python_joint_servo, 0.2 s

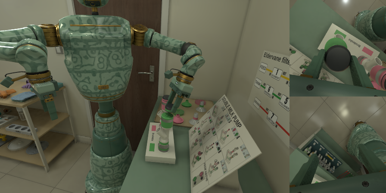R joints 87 46 -92 111 116 -103 157, 420 -197 1091, 1 1 -100, -87 -50 -1, 80. L joints 65 57 -67 94 123 -97 148, 458 280 1066, -4 -34 -94, -100 7 1, 48. Torso joints 465. Base. Camera 976 12 1366, -88 25 -40, 27 96 0
right.servo_j([1.516, 0.810, -1.600, 1.940, 2.029, -1.799, 2.744])
right.gripper.move(0.080)
left.servo_j([1.136, 0.997, -1.176, 1.645, 2.145, -1.696, 2.588])
left.gripper.move(0.048)
torso.move(0.465)
base.move(0.000, 0.000, 0.000)

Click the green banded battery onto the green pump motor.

left.servo_j([1.128, 0.979, -1.177, 1.643, 2.128, -1.676, 2.590])
left.gripper.move(0.039)
